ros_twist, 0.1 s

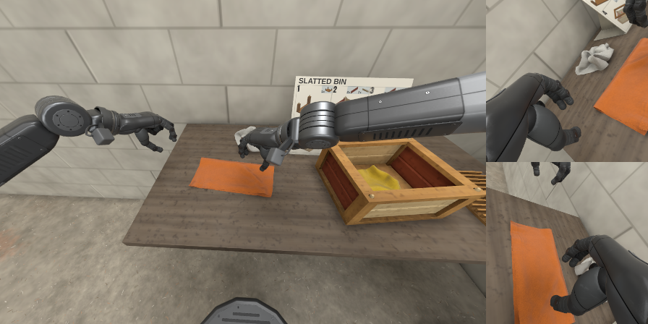R 512 -6 129, 14 14 -98, 63 75 20, 56, tips 15 11 125, 24 82 125, 7 82 125, -10 40 66, -21 39 60. L 556 273 152, 23 -18 -96, -76 58 -29, 36, tips 15 -21 124, 23 -72 125, 6 -72 125, -10 -40 66, -22 -39 60. Base. Head 3 35. Camera 162 6 468, 71 4 -70, 5 -100 -1

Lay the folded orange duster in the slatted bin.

right_twist: {linear: {x: 0.049, y: 0.070, z: -0.022}, angular: {x: -0.18, y: 0.08, z: 0.65}}
right_gripper: {position: 0.056}
right_thumb: {thumb_x: 0.000, thumb_y: 0.000, thumb_z: 0.000}
right_index: {index_x: 0.000, index_y: 0.000, index_z: 0.000}
right_middle: {middle_x: 0.000, middle_y: 0.000, middle_z: 0.000}
right_ring: {ring_x: 0.000, ring_y: 0.000, ring_z: 0.000}
right_little: {little_x: 0.000, little_y: 0.000, little_z: 0.000}
left_twist: {linear: {x: 0.000, y: 0.000, z: 0.000}, angular: {x: 0.00, y: 0.00, z: 0.00}}
left_gripper: {position: 0.036}
left_thumb: {thumb_x: 0.000, thumb_y: 0.000, thumb_z: 0.000}
left_index: {index_x: 0.000, index_y: 0.000, index_z: 0.000}
left_middle: {middle_x: 0.000, middle_y: 0.000, middle_z: 0.000}
left_ring: {ring_x: 0.000, ring_y: 0.000, ring_z: 0.000}
left_little: {little_x: 0.000, little_y: 0.000, little_z: 0.000}
cmd_vel: {linear: {x: 0.000, y: 0.000}, angular: {z: 0.00}}
head: {pan: 0.00, tilt: 0.00}
